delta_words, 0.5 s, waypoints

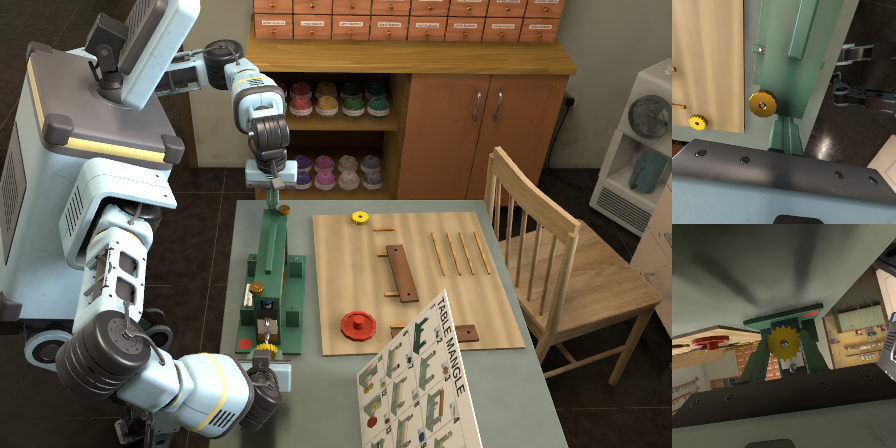R -105 1068 825, 0 50 87, -100 0 0, 41. L -113 962 1171, 0 100 0, -100 0 0, 0. Base. Camera 1128, 2 65 76, 100 -4 0

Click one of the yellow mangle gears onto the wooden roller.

R left 1 down 1 away 5 close 10 L near 1 tipaway 0 B500500500
